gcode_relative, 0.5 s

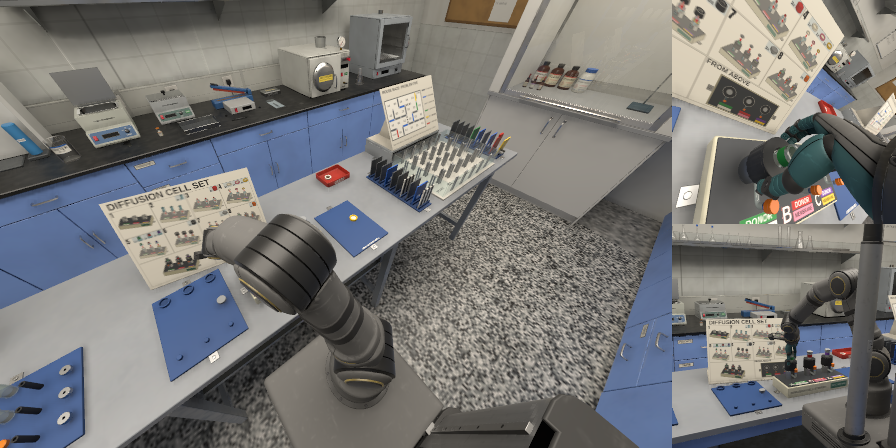R 487 65 125, -1 0 -100, 77 -64 -1, 60, tips 13 3 104, 17 75 105, 4 75 105. Base. Camera 2 110 697, 54 -42 -73, -61 -79 0

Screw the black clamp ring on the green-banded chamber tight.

G91 G1 X-0.9 Y0.5 Z-0.9 A0.1 B0.2 C31.5 S60.2
